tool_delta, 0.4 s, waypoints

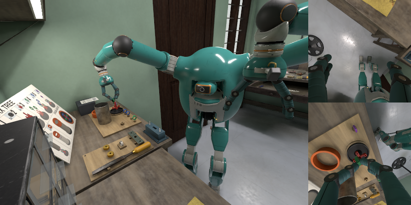R -298 306 873, 22 95 -20, 96 -18 21, 11, tips 0 -10 146, 12 9 147, -12 27 146. L 278 199 375, 0 100 0, -91 0 41, 126, tips 0 75 145, 12 -74 147, -12 -74 147. Base. Camera 415, -3 38 92, 100 8 0

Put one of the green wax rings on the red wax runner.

R500500501500500500489t500508497i500488494m500500500 L500500500
